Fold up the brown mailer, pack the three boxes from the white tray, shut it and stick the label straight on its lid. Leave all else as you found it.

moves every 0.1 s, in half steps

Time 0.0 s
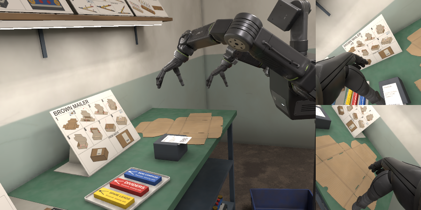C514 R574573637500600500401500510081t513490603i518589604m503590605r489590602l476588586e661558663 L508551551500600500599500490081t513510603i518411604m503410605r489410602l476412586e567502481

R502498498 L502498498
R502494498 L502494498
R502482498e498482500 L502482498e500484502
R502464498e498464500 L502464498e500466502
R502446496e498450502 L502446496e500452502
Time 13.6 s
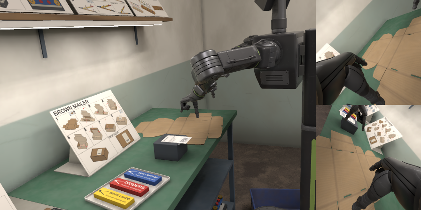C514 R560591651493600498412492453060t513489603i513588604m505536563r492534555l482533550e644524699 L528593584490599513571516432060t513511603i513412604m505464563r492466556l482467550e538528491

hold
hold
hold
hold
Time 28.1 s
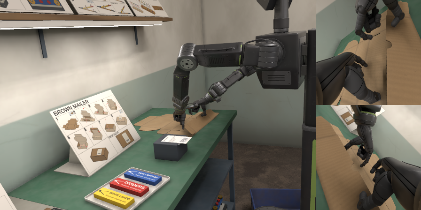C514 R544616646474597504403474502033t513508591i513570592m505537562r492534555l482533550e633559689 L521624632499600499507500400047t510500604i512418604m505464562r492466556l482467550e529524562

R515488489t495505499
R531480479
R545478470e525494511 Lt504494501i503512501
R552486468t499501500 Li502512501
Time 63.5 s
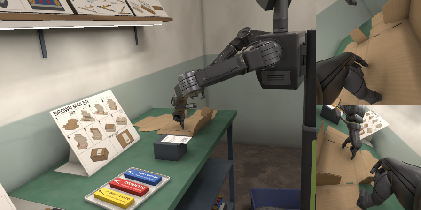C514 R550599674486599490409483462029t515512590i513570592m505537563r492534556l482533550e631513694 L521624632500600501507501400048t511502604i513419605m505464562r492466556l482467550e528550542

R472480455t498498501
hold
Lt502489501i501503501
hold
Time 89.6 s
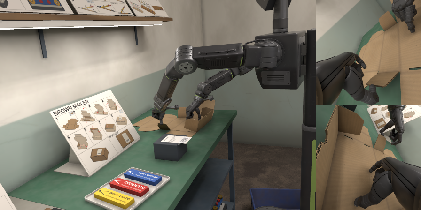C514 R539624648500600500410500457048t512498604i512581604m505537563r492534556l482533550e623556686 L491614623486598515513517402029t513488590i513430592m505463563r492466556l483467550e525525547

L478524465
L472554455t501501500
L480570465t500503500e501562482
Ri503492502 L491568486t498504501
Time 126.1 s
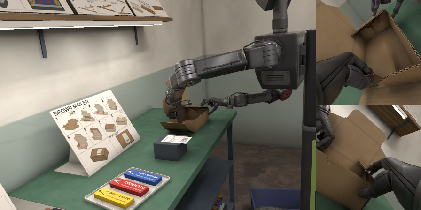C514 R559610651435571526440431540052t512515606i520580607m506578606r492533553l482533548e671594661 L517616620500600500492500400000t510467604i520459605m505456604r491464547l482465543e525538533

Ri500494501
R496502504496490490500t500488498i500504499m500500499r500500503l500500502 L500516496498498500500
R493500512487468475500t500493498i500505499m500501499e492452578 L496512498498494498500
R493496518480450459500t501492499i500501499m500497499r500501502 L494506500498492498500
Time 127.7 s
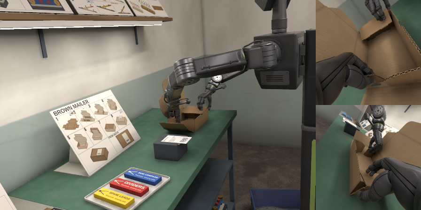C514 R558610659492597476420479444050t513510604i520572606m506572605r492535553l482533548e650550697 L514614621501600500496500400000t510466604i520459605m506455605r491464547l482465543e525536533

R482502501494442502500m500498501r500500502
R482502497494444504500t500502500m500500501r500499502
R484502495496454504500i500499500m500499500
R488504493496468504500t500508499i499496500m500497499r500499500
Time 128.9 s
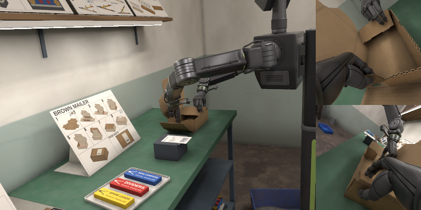C514 R554611657501596473446478419037t513515604i519562605m505567605r492534553l482534548e635556691 L514614621501600500496500400000t510467604i520460605m506456605r491464547l482465543e525536533

hold
hold
Rm500497500
R498502498508502502500
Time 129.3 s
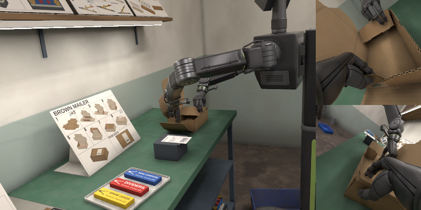C514 R554612657501596474446479419035t513516604i519562605m506565605r492534552l482534548e635556691 L514614621500600500496500400000t510467604i520460605m506456605r491464547l482465543e525536533

R494508500526508509500e504478510
R492512502542510510500t499508499i500498500m500496500
R492512502544508504500 Lt508467481i495513493m497518488
R496510500538504494500t499508499i500497499m499496499
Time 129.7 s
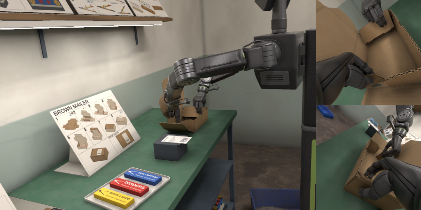C514 R553613658497600494443493418031t513519604i520561605m506563605r492534552l482534548e635551693 L514614621500600500496500400000t510467604i520459605m506456605r491464547l482465543e525536533

R498508500533502486500t500509498i500496499m499496499
R500508502531500481500t500510498i500496499m499495499l500500499
R500508504529500479500t500510498i500496500
R502506504527500481500t500510498i500496500m500496499r500501499
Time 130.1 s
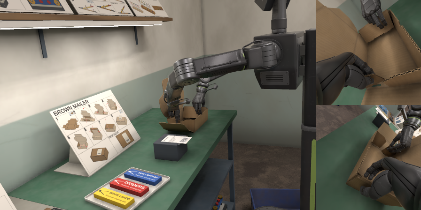C514 R553615659507599510443513419022t513523603i520557604m505559604r492534552l482534547e630547693 L514614621500600500496500400000t510467604i520459605m506456605r491464547l482465543e525536533

R502504504523500485500t500511498i499495500m500495499
R504504504517500489500t500511498i499495499m500494499l501500499
R504502504510500492500t500512497i499494498m500492498r500500499
R504504506t500513496i499492498m500491498
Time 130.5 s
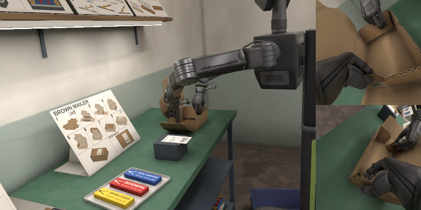C514 R553615660513597519444523420019t514526603i519556605m505559605r492535551l482534546e626545691 L514614621501600500496500400000t510467604i520459605m506456605r491464547l482465543e525536533

Rt500514496i499491498m500489497
R504502502t500514495l500500499
Rt500516495i499491498m500489497r500500499
Rt501517494i499490497m499488496
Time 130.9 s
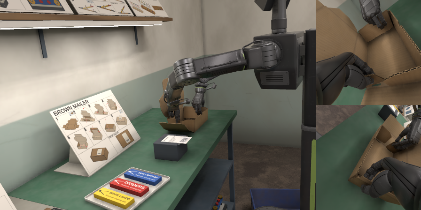C514 R553615660513597520444524421017t513527603i519554605m506558605r492535550l482534545e626544691 L514615621501600500496500400000t510467604i520459605m506456605r491464547l482465543e525536533

Rt501518493i499489496m499487495
Rt501520492i499488496m499486495l500501499
Lt509467481i495513494m497519487
Rt502521491i499488496m500486494r499501499
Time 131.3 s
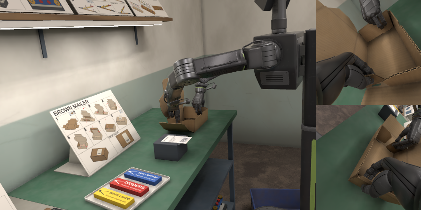C514 R553615660513597520444524421015t513528603i520553604m505557605r492535550l482535544e626544691 L514614621501600500496500400000t510467604i520459605m506456605r491464547l482465543e525536533

Rt502522491m500485494
Rt502523490i498487496r500501499
Rt502525489i498486495m499484493l500500499
Rt503526488i498486495m498484493r500500499
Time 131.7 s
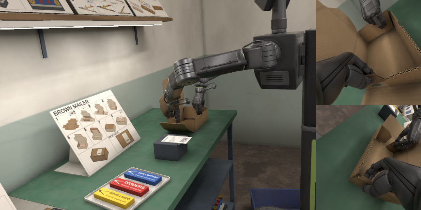C514 R553615660513597520444524421014t513528603i520552605m506556605r492536549l482535544e626544691 L514614621501600500496500400000t511467604i520459605m506456605r491464547l482465543e525536533

Rt503527487i498485494m498483493
hold
Rt504529486i498485494m500482492r500501499
hold
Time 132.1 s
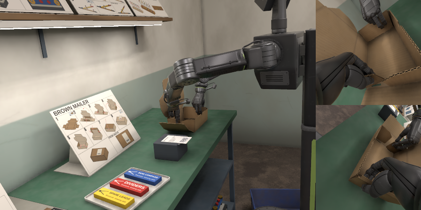C514 R553615660513597520444524421012t512529603i520551604m506555605r492536548l482535543e626545691 L514614621501600500496500400000t511467604i520459605m506456605r491464547l482465543e525536533

hold
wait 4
Rt505529485l500501499
hold
hold
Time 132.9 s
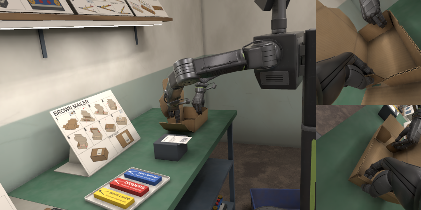C514 R553615660513597520444524421011t513529603i521551604m508554604r492536547l481536543e626544691 L514614621501600500496500400000t511467604i520459605m506456605r491464547l482465543e525536533

hold
R504502502488498507500
R506502504475498517500
R508500504469498521500
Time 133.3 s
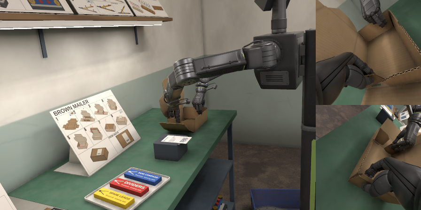C514 R553615661508599512444515419010t513530603i521551604m508553604r492536547l481536542e629546692 L514614621501600500496500400000t511467604i520459605m506456605r491464547l482465543e525536533

R506498504467498522500
R506498504469500521500
R504498504473500519500
R504500504481502513500t506528486m497488494
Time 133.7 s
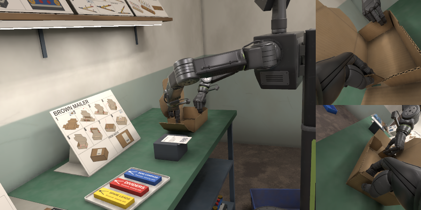C514 R554614661497600496444495417008t513530603i520549604m508551604r491537547l481536542e635551693 L514614621501600500496500400000t511467604i520459605m506456605r491464547l482465543e525536533

hold
hold
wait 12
R502506502
R502512504e496502498
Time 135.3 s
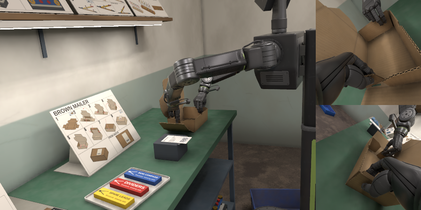C514 R554614661495600494444492418008t513530603i520549604m506551604r491537548l481536542e637552693 L514614621501600500496500400000t511467604i520459605m506456605r491464547l482465543e525536533

R502516504 Li495512494m497520486
R502518504
R504522504
R504526504t504529485i497488495r500499499
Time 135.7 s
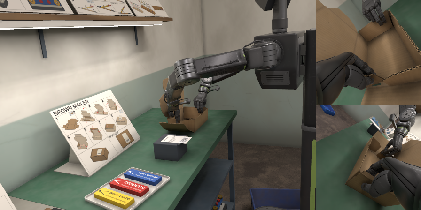C514 R554615661494600494444492417008t513530603i520549604m506551604r491537548l481536542e637551693 L514614620500600500496500400000t510467604i522460605m506456605r491464547l482465543e525536533

R504528504
R504530504
hold
R504530504
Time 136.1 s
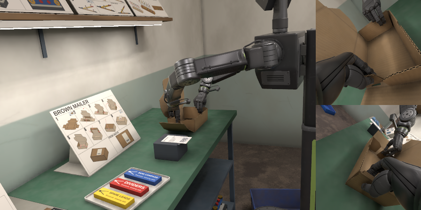C514 R553615661494600495444492417007t513530603i519548604m506550603r491537547l481536542e637552693 L514614620500600500496500400000t510467604i522460605m506456605r491464547l482465543e525536534

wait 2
R502522502
R502514500
R502506500 L500502502
R502502500494502498500
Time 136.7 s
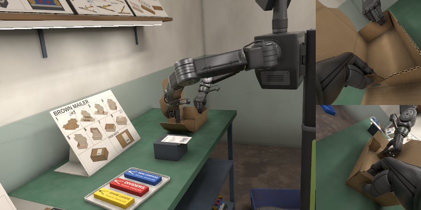C514 R554615661494600495444493417007t513530603i519548604m506550603r491537547l481536542e636552693 L514615621500600500496500400000t511467604i522460605m506456605r491464547l482465543e525536534

R502500500
hold
hold
hold
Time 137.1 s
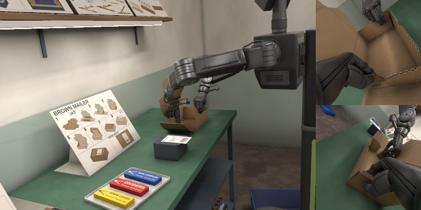C514 R554614661495600494444492417007t513530603i519549604m506550604r491537547l481536542e637552693 L514615621501600500496500400000t511467604i522460605m506456605r491464547l482465543e525536533

hold
hold
hold
Lt509466480i494512494
